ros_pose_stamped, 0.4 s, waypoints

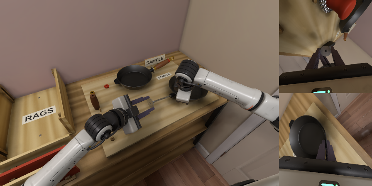R 506 -359 40, 24 -36 -90, -73 55 -41, 5. L 494 -161 84, 48 -77 -42, 80 19 57, 42. Head -16 46. Camera 147 -22 540, 67 -19 -72, -27 -96 0
right_pose: {position: {x: 0.5062, y: -0.3589, z: 0.0395}, orientation: {x: -0.421, y: 0.880, z: -0.218, w: 0.031}}
right_gripper: {position: 0.0051}
left_pose: {position: {x: 0.4942, y: -0.1614, z: 0.0839}, orientation: {x: 0.630, y: 0.558, z: -0.087, w: 0.533}}
left_gripper: {position: 0.0420}
head: {pan: -0.277, tilt: 0.806}

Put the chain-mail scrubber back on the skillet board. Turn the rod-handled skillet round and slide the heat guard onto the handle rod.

right_pose: {position: {x: 0.5057, y: -0.3608, z: 0.0395}, orientation: {x: -0.419, y: 0.882, z: -0.215, w: 0.026}}
right_gripper: {position: 0.0000}
left_pose: {position: {x: 0.4965, y: -0.1683, z: 0.0819}, orientation: {x: 0.630, y: 0.558, z: -0.088, w: 0.532}}
left_gripper: {position: 0.0321}
head: {pan: -0.274, tilt: 0.804}
